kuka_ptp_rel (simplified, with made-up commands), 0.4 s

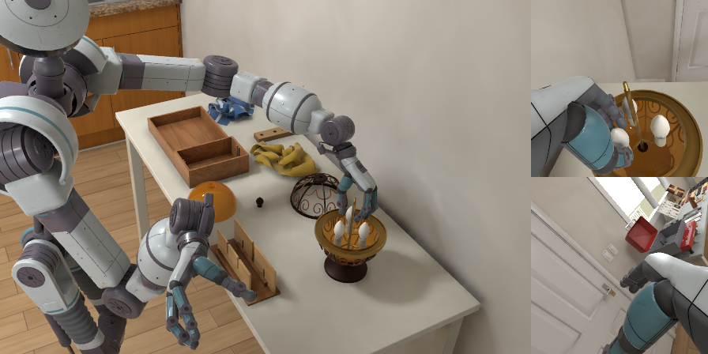R joints 30 -1 22 133 -63 -81 101, 490 -587 479, 69 -68 -25, -70 -72 0, 119, tips 21 -14 152, 30 130 154, 6 130 155. L joints 81 32 -81 70 89 -48 5, 837 73 191, -17 -22 -96, -85 53 3, 32, tips 23 -31 153, 33 -83 154, 9 -83 154. Torso joints 561. Base. Camera 558 -1369 1379, 1 80 -59, 100 1 2

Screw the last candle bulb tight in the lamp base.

R: PTP_REL {A1 -0.10, A2 -0.07, A3 -0.11, A4 0.06, A5 -0.13, A6 0.00, A7 0.01}
L: PTP_REL {A1 -7.94, A2 1.17, A3 9.72, A4 11.46, A5 -34.97, A6 -8.33, A7 44.07}
L: GRIP(31.4)
L: SET_thumb({thumb_x -1.0, thumb_y 0.1, thumb_z 0.1})
L: SET_middle({middle_x 0.5, middle_y -1.1, middle_z 0.1})
